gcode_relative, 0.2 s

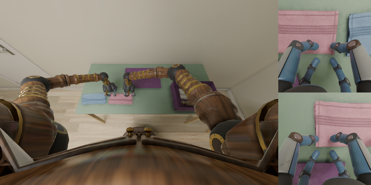R 588 106 838, -7 1 -100, 71 71 -4, 53, tips 0 -36 179, 37 0 179, 0 36 179, -36 0 179. L 589 310 838, -7 -3 -100, -71 71 3, 54, tips 0 37 179, 36 0 178, 0 -37 178, -36 0 178. Base. Head 0 62. Camera 103 3 1785, 46 0 -89, 0 -100 0

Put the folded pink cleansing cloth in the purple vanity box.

T1 G91 G1 X0.1 Y-0.1 Z-1.5 A0.0 B0.0 C0.0 S52.9
T2 G91 G1 X0.1 Y-0.2 Z-2.1 A0.0 B0.0 C0.0 S53.7
